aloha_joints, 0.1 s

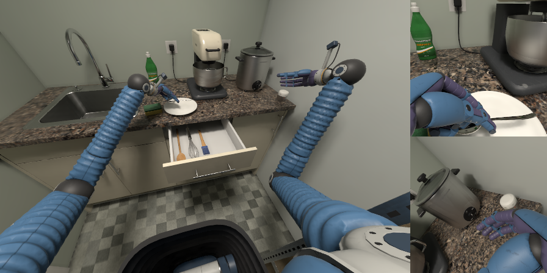R joints 40 21 34 119 38 -104 82, 677 -545 1122, 69 67 -27, 55 -73 -41, 116, tips 15 -27 139, 23 111 142, 6 111 142, -11 111 137. L joints 56 18 -36 98 42 -73 65, 838 -41 975, 4 -68 -73, -100 -6 0, 0, tips 16 -35 144, 15 -52 143, 6 -36 77, -9 -34 62. Torso joints 311. Camera 111 -23 1361, 70 -18 -69, -24 -97 2
[0.969, 0.309, -0.625, 1.706, 0.730, -1.272, 1.128, 0.00, 0.016, -0.035, 0.144, 0.015, -0.052, 0.143, 0.006, -0.036, 0.077, -0.009, -0.034, 0.062, 0.689, 0.373, 0.589, 2.076, 0.661, -1.819, 1.439, 1.00, 0.015, -0.027, 0.139, 0.023, 0.111, 0.142, 0.006, 0.111, 0.142, -0.011, 0.111, 0.137, 0.311]

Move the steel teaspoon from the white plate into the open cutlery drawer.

[0.975, 0.310, -0.622, 1.713, 0.735, -1.284, 1.133, 0.00, 0.015, -0.040, 0.144, 0.016, -0.045, 0.140, 0.006, -0.036, 0.074, -0.009, -0.034, 0.062, 0.689, 0.373, 0.588, 2.076, 0.661, -1.819, 1.439, 1.00, 0.015, -0.027, 0.139, 0.023, 0.111, 0.142, 0.006, 0.111, 0.142, -0.011, 0.111, 0.137, 0.311]
